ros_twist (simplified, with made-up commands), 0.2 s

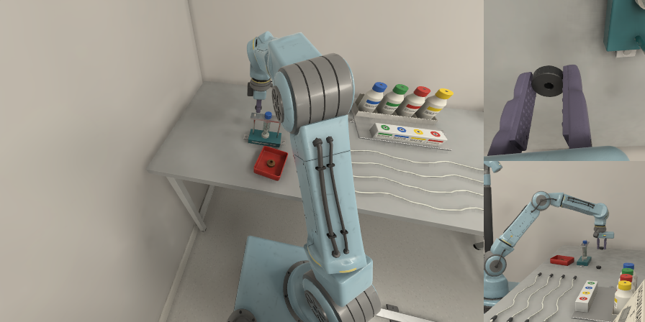R 575 253 86, 0 0 -100, -99 -13 0, 24. Camera 13 200 490, 60 12 -79, 20 -98 0

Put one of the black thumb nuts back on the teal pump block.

twist: {linear: {x: -0.116, y: -0.013, z: 0.153}, angular: {x: 0.00, y: -0.01, z: 1.87}}
gripper: {position: 0.000}
